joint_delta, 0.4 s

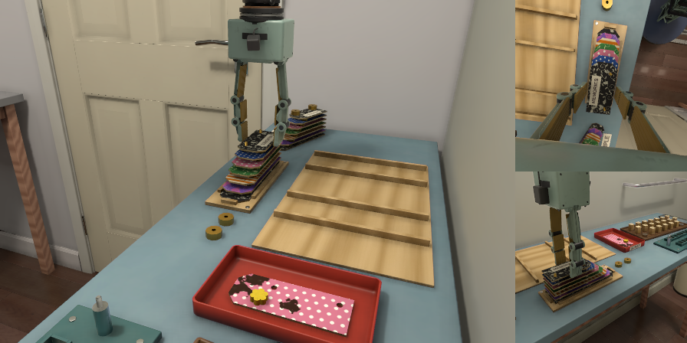R joints -50 35 103 0 42 -40, 515 584 1020, 0 0 -100, -100 -1 0, 72. Torso joints 145. Camera 808 -215 1302, -32 86 -41, 94 35 1

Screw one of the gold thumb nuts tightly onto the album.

R500497499500504500506
